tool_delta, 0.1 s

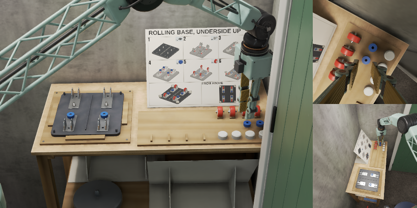R 297 1059 1445, -2 100 -1, 34 0 -94, 37. Base. Camera 1145, -1 58 81, 100 2 0

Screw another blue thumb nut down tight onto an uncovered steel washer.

R507502519500503495500 B500500500
